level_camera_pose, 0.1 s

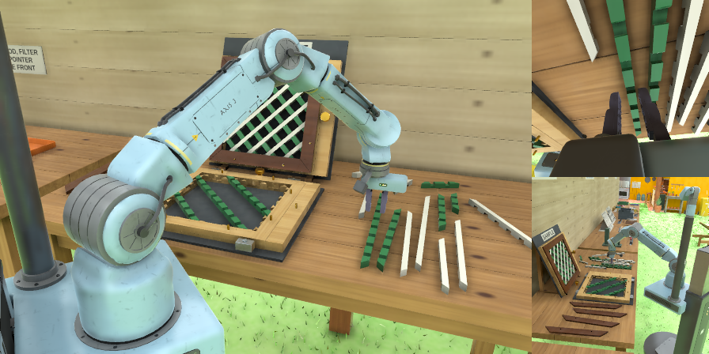R 260 463 960, 0 100 0, 94 0 -33, 23. Base. Camera 524, 0 37 93, 100 0 0
R565616490500600500594500467023 B500500500

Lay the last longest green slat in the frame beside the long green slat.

R566619490500600500594500466024
